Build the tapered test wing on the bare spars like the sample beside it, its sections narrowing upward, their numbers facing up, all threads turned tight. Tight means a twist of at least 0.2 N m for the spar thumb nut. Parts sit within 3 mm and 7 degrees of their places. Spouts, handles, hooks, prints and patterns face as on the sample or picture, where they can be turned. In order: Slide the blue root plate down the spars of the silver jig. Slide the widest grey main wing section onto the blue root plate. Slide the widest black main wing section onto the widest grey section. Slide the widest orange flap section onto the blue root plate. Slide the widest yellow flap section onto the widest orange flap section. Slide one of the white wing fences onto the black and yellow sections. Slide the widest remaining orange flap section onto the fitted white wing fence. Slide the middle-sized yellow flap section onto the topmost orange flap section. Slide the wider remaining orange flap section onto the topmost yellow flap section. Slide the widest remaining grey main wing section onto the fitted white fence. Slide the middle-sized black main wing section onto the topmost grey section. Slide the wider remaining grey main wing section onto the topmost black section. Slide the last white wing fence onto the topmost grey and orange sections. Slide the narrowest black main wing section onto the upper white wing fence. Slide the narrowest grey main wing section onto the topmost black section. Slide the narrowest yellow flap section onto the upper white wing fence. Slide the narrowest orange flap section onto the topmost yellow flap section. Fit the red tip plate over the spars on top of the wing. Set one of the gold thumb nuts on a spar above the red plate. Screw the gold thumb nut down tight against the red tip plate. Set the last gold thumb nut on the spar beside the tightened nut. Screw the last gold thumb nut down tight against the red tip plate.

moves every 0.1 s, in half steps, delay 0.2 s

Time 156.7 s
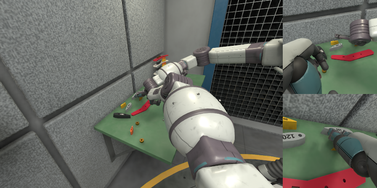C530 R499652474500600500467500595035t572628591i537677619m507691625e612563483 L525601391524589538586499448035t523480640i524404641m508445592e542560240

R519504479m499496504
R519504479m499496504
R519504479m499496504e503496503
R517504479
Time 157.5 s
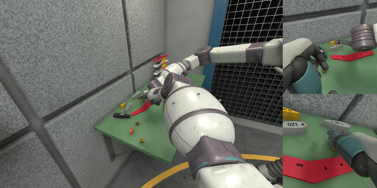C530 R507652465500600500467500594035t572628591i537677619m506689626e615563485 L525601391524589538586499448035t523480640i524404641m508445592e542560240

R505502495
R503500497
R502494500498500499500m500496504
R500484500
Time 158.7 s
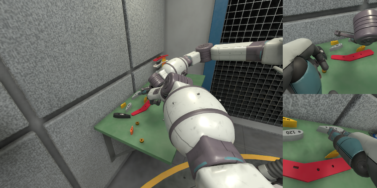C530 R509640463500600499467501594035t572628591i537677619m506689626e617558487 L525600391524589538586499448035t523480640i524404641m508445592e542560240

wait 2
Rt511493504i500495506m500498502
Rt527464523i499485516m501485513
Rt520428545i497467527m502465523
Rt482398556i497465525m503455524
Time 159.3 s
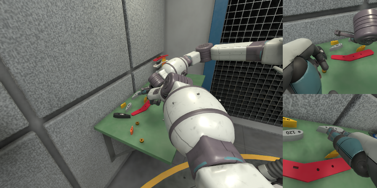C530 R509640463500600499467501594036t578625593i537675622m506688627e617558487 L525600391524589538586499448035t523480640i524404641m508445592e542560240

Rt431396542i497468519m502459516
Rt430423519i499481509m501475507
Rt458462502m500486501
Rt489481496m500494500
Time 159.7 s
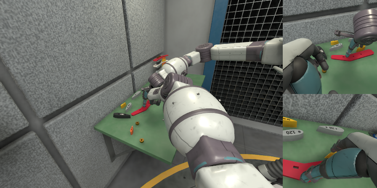C530 R509640463500600499467501594102t554515655i534636651m509639654e617558487 L525601391524589538586499448035t523480640i524404641m508445592e542560240

Rt492498499i500495501m500496500
R500498500500494500500t492504500i500492501m500495500
R499494502500484500500t493510500i500490500m500492500
R499488504498468500500t498511500i500490500m500490500
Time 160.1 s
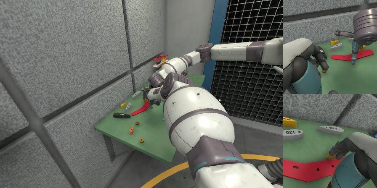C530 R509640463500600499467501594119t526489653i534627654m509629654e617558487 L525601391524589538586499448035t523480640i524404641m508445592e542560240

R500484508496452499500t500511500i500490500m500489500e544482528
R500480508496440499500t500511500i500490500m500489500e552476532
R498478509496436501500t500511500i500489500m500489500e554474532
R500480506494434500500t500511500i500489500m500489500
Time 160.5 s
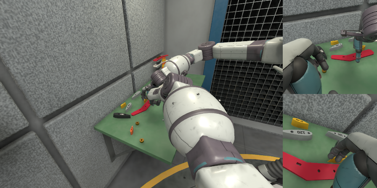C530 R508637463502600498442503581092t522503653i534614655m509617654e623556491 L525600391524589538586499448035t523480640i524404641m508445592e542560240

R498478507494434500500t500511500i500489500m500489500
R498480509494434500500t500510500i500489500m500489500
R498482507496434499500t500509500i500489500m500489500e528484513
R496482507496436499500t500508500i500489500m500488500e517484508
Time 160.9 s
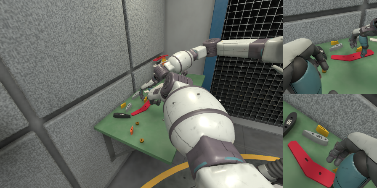C530 R508633464504600497410505544065t522516653i534600654m509604654e633551496 L525600391524589538586499448035t523480640i524404641m508445592e542560240

R495482505495438497500t500509500i500488500m500488500e509490504
R495484505495438497500t500509500i500490500m500488500e498498499
R493486504495440497500t500509500i500495500m500495500
R491488504497438497500t500503500i500497500m500495500
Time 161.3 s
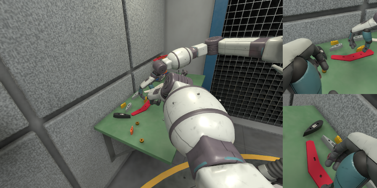C530 R508629466508600497400508498041t521526653i534586655m509589654e637549498 L525600391524589538586499448035t523480640i524404641m508445592e542560240

R489490505497436497500t500504500m500497500
R486494503497434495500t500502499i500498499
R484500502499434494500t501511497i499494498m500495498e440520468
R486508503501434496500t500501500i499500500m500499500e435516463
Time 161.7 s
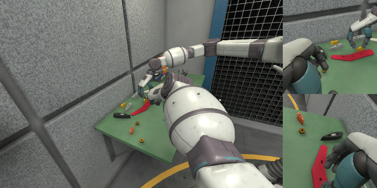C530 R506627467510599500412509453029t522532654i534582655m509583654e632551496 L525601391524589538586499448035t523480640i524404641m508445592e542560240

R489508507501434496500t500506499i500498500m500497499e429516458
R492508510501434496500t500509498i500497500m500496499e430514454
R497510511503434495500t500497501i501502501m500502501e427512451
R497510511503434495500m500503501e426506445
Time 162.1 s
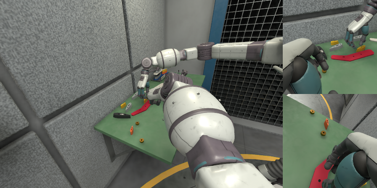C530 R503628469511599506446511417021t522538652i533579654m509580654e619555489 L525601391524589538586499448035t523480640i524404641m508445592e542560240

R499510511503434495500e427502442
R499510513505434495500e431500439
R502508514507434496500e434498443
R502508514507434496500e442496443
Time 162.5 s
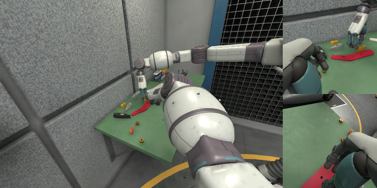C530 R503630472508599512492513401026t522535653i534581655m509582654e605557478 L525601391524589538586499448035t523480640i524404641m508445592e542560240

R502508514505434497500e451496445
R504510515506432499500e460496457
R504510517508432498500e471494466
R504508517508434498500e479492476
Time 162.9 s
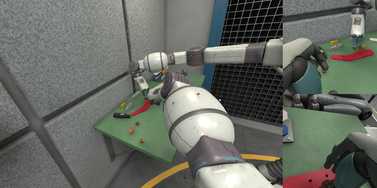C530 R503632475501598517540515410027t522534653i534581655m509582654e593557467 L525601391524589538586499448035t523480640i524404641m508445592e542560240

R503508518508434500500e489492488
R503508520506438500500e498492499
R505510519506444500500e504492507
R503510518504454501500
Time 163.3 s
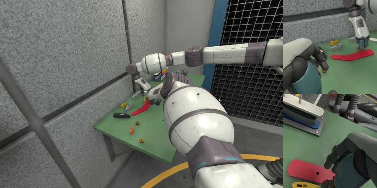C530 R503634479491598520578519441027t522534653i534581655m509582654e589556462 L525600391524589538586499448035t523480640i524404641m508445592e542560240

R500508516502468501500
R502508516502484500500
R501506512502494500500
R500502508
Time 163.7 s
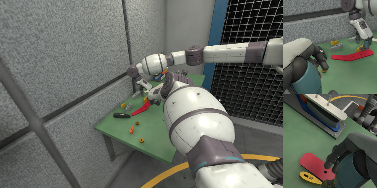C530 R503636482485597518592521467027t522534653i534581655m509582654e590555464 L525601391524589538586499448035t523480640i524404641m508445592e542560240

hold
hold
hold
R498504509
R497510519500502500500
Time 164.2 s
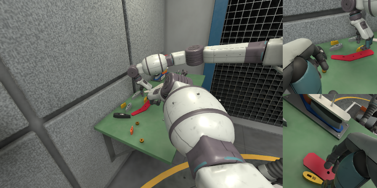C530 R503637484485597518593521468027t522534653i534581655m509582654e590555464 L525601391524589538586499448035t523480640i524404641m508445592e542560240

R497520528500504500500
R495528530500504500500
R497538519
R500542506
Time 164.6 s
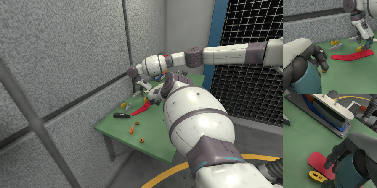C530 R503640488485597518592520466027t522534653i534581655m509582654e588557461 L525601391524589538586499448035t523480640i524404641m508445592e542560240

R500536500
R500528502
R500516500
R500510498
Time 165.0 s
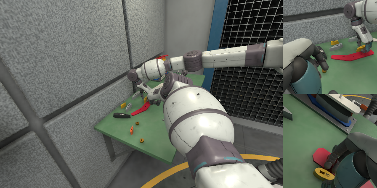C530 R503648490485597518592520466027t522534653i534581655m509581654e586562456 L525601391524589538586499448035t523480640i524404641m508445592e542560240

Rt500505500i500496500m500499501
R498510500t500506500i500495500m500498501
Rt500506500i500495500m500498501
Rt500506500i500495500m500498502
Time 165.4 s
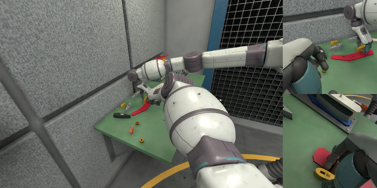C530 R503648490485597518592520466022t522536653i534579655m509579653e585563456 L525600391524589538586499448035t523480640i524404641m508445592e542560240

Rt499500500i499500500m500498502
Ri500501500m500498501
Rt500508498i499496499
Rt502524493i499489497m500495498
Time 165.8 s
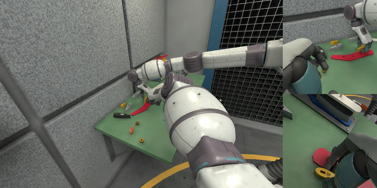C530 R503648490485597518592520466015t521539654i534575655m509574654e585563455 L525600391524589538586499448035t523480640i524404641m508445592e542560240

Rt504536486i497483494m499489494
Rt505537484i497482493m499487493
Rt505537484i497481493m499486493
hold
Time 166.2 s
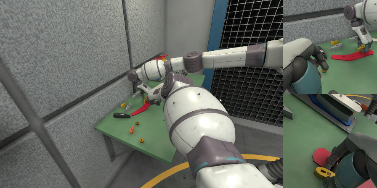C530 R503648490485597518592521466011t521543653i534574655m508573653e585564455 L525600391524589538586499448035t523480640i524404641m508445592e542560240

hold
Rt505536484
hold
R500500500
R502486500
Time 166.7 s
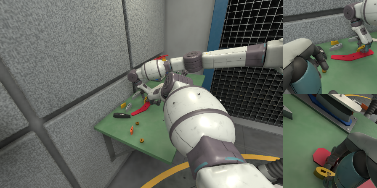C530 R503648490485597519592521466010t521543653i534574655m509573653e585564455 L525600391524589538586499448035t523480640i524404641m508445592e542560240

R506460499500508500500e518470528
R512432497500524500500t505534485i496479492m499484492e524456537
R522420496500540500500e528458544
R529422501500554500500e537466548
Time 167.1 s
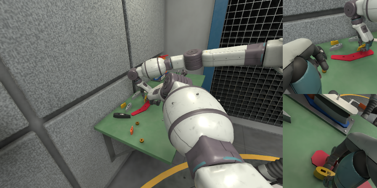C530 R503643490486597520590521462010t521544653i535575655m509574653e587561459 L525601391524589538586499448035t523480640i524404641m508445592e542560240

R533426508498564500500e545470553
R534430512498566500500e549472555
R538438511498566499500e556476556
R538440511498566499500e562478556
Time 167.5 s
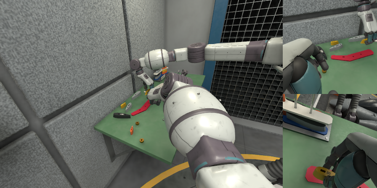C530 R510626490494597524567522429010t521544653i535574655m509574653e595552470 L525600391524589538586499448035t523480640i524404641m508445592e543560240

R538440513498566500500e569478559
R541446514498566500500e573482558
R544448518498566500500e581482558
R546452517498566500500e587484556
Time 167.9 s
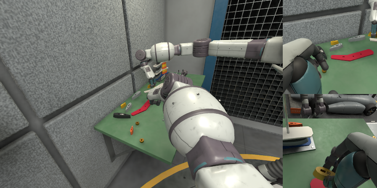C530 R519614493506597524526522406010t521544653i535574655m509574653e608547482 L525601391524589538586499448035t523480640i524404641m508445592e542560240

R546456517498566500500e594486552
R546456519498566500500e591484547
R549458521498566500500e596486543
R549460521499566502500e599486541
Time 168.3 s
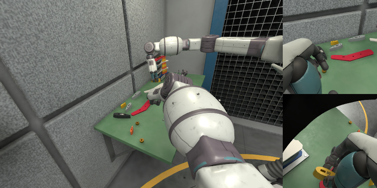C530 R529604496517597518479522405010t521544653i535574655m509574653e626543494 L525600391524589538586499448035t523480640i524404641m508445592e542560240

R551464520498564500500e600488534
R551462520498564500500e598486528
R551464522499566502500
R553466521500566502500
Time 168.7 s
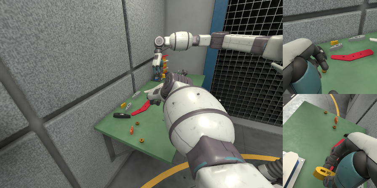C530 R540595499523597508437521426010t521544653i535574655m509574653e647540502 L525600391524589538586499448035t523480640i524404641m508445592e542560240

R555466521500564500500
R554466519498564500500
R557470520498564500500
R559472522500564500500t506534485
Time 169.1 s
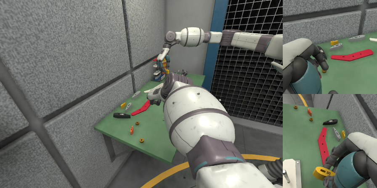C530 R551588503524597497409521464010t521544653i535574655m509574653e668538506 L525601391524589538586499448035t523480640i524404641m508445592e543560240

R563472521500564500500
R565476520500564500500
R569482519500564500500
R573488518500566500500
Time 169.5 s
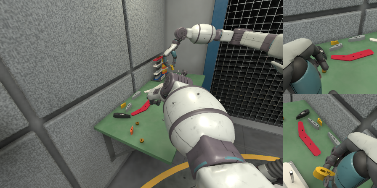C530 R564582507519597486403521511010t521544653i535574655m509574653e688538507 L525601391524589538586499448035t523480640i524404641m508445592e543560240

R573494518500562500500
R570498517500558500500
R564502515500550498500e556512486
R554506511500540498500e545512490
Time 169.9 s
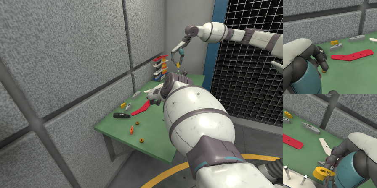C530 R579580511509597478418520554010t521544653i535574655m509574653e706540504 L525600391524589538586499448035t523480640i524404641m508445592e543560240

R539508508500530498500e533508492
R524508506500522500500e521504495
R513514503500512498500t506528489i496481493m499487494e510502499
R504512501500506498500t506523492i496484494m499489495e502502501
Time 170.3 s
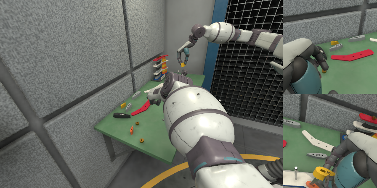C530 R590581513503597476437520575010t521544653i535574655m509574653e717542502 L525600391524589538586499448035t523480640i524404641m508445592e542560240

R500506500
hold
hold
R503500495507502504500
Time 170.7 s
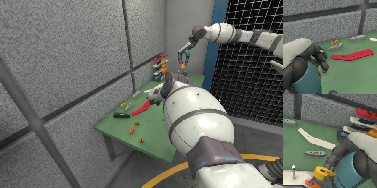C530 R591583513503597476441521578010t522543653i534575655m508573653e719542501 L525601391524589538586499448035t523480640i524404641m508445592e542560240

R504500493513504509500
R507498488516504514500
R507498486517504516500
R505500488512504514500
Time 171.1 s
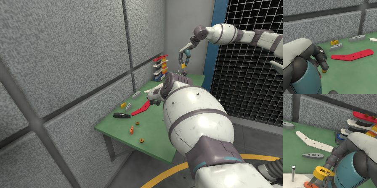C530 R591583512498598482441513580010t522543653i534575655m508573653e721543500 L525601391524589538586499448035t523480640i524404641m508445592e542560240

R500500494506502507500
hold
hold
Rt504524491
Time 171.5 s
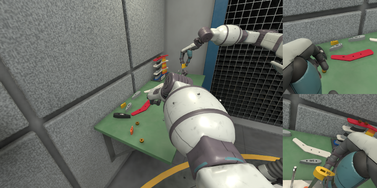C530 R591583510490599490442503582010t522543653i534575655m508573653e727543498 L525600391524589538586499448035t523480640i524404641m508445592e542560240

hold
R502500500
R502504501500498500500
R500508502499496502500
